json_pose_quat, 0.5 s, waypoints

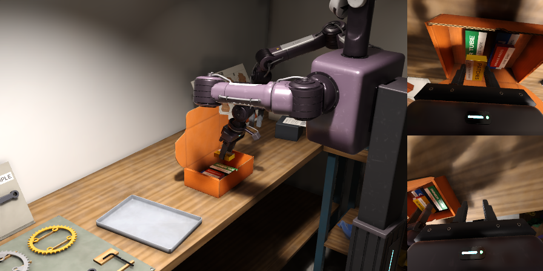R 536 -152 1005, -2 14 -99, -10 -99 -14, 35. L 512 57 950, 33 6 -94, -16 99 0, 41. Base. Camera -602 1311 1770, 64 -65 -41, -71 -70 1
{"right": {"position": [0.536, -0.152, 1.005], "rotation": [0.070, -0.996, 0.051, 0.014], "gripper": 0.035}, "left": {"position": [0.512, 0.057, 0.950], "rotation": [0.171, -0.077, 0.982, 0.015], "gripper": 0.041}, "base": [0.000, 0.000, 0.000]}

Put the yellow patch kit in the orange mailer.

{"right": {"position": [0.536, -0.151, 1.005], "rotation": [0.069, -0.996, 0.051, 0.014]}, "left": {"position": [0.513, 0.053, 0.898], "rotation": [0.172, -0.077, 0.982, 0.013], "gripper": 0.037}}
